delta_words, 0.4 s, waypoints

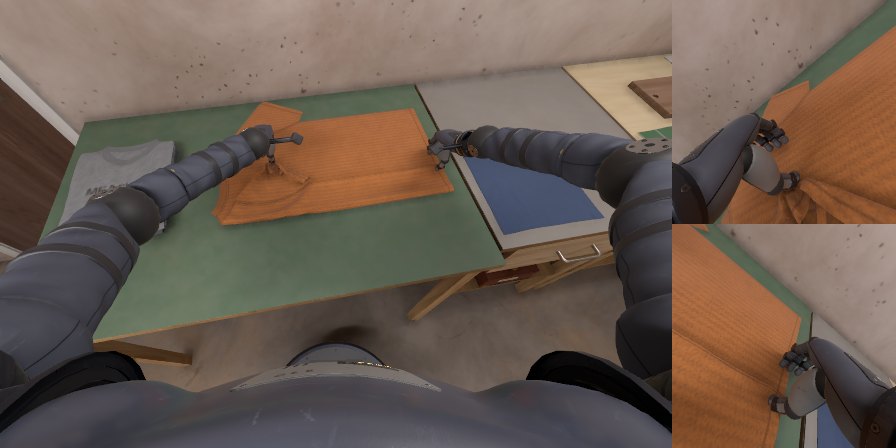R 303 638 594, -2 99 10, -17 -11 98, 45, tips 15 17 124, 21 77 125, 4 77 125, -12 77 122, -28 79 109. L -201 636 622, -3 98 20, 17 20 -97, 46, tips 15 -16 124, 21 -77 125, 4 -77 125, -12 -77 121, -28 -80 109. Base. Head 0 60. Camera 1491, 0 87 50, 100 0 0

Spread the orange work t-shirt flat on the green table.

R left 3 up 2 away 15 tipaway 2 open 1t500499500i499500500m499500500r500500500l500499499 L left 2 up 2 away 19 tipaway 2 close 1t500500500i500500500m500500500r500501500l500501501 B500500500
